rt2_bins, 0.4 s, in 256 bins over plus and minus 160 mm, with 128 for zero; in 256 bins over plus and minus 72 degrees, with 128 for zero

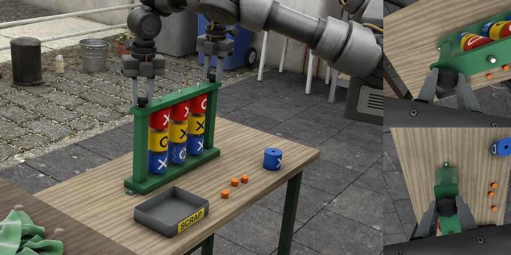R 561 -43 277, 0 0 -100, -98 18 0, 29. L 656 274 277, 0 0 -100, -78 -63 0, 29. Base. Camera 56 1536 783, 31 -87 -38, -93 -36 6

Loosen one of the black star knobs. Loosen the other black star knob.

0 128 128 129 128 128 207 213 128 128 128 128 128 210 213 128 128 128
